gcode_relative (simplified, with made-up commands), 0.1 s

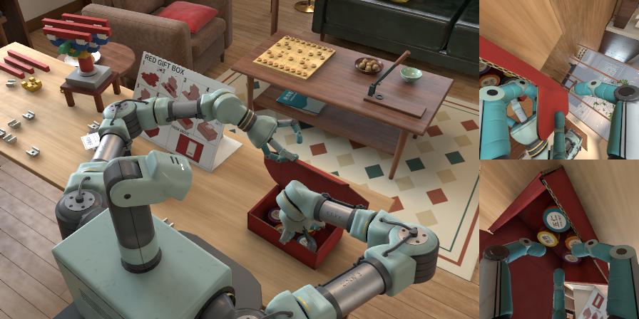R 507 -35 826, 41 16 -90, -46 89 -5, 44, tips 0 -31 133, 25 14 133, -27 15 132. L 608 58 979, 37 -76 -53, 85 6 52, 57, tips 0 34 134, 30 -20 135, -34 -19 136. Base. Camera -229 -419 1806, 58 47 -67, 63 -78 0

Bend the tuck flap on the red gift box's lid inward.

T1 G91 G1 X-0.1 Y0.3 Z-0.2 A0.0 B0.0 C0.0 S54.1
T1 M100 (index) 0.3 1.1 0.2
T2 G91 G1 X-1.8 Y-0.6 Z-1.7 A1.2 B-2.8 C-1.2 S29.9
T2 M100 (thumb) 0.0 -6.3 -2.2
T2 M100 (index) -8.1 4.1 -3.8
T2 M100 (middle) 8.9 4.5 -4.2
